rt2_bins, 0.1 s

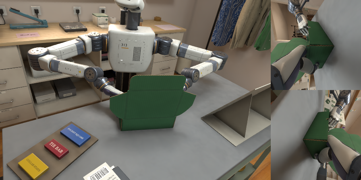R 565 -82 26, 71 8 -70, -4 100 7, 3, tips 6 40 122, 21 57 124, 4 59 124, -12 61 121, -27 62 109. L 561 153 39, 71 -6 -70, -6 99 -15, 13, tips 15 -40 121, 21 -68 125, 4 -67 125, -12 -65 121, -28 -64 109. Base. Camera 1174 -130 562, -83 15 -54, 11 99 10

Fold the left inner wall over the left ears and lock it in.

0 128 128 128 128 128 128 255 128 128 128 128 128 128 128 128 128 128 128 128 128 128 128 128 128 127 128 128 128 255 128 127 127 128 129 128 128 128 128 128 128 128 128 128 128 128 128 128
